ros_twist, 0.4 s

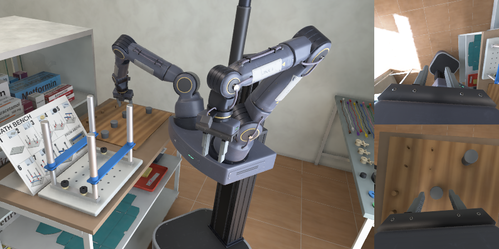R 168 -714 813, -23 -27 -93, -76 65 0, 62. L 296 337 1139, 0 0 -100, 43 -90 0, 42. Base. Camera 765 898 1618, -48 -74 -47, -86 51 8

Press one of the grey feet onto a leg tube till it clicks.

right_twist: {linear: {x: 0.001, y: 0.002, z: -0.024}, angular: {x: 0.00, y: 0.00, z: 0.00}}
right_gripper: {position: 0.062}
left_twist: {linear: {x: 0.000, y: 0.000, z: 0.000}, angular: {x: 0.00, y: 0.00, z: 0.00}}
left_gripper: {position: 0.042}
cmd_vel: {linear: {x: 0.000, y: 0.000}, angular: {z: 0.000}}
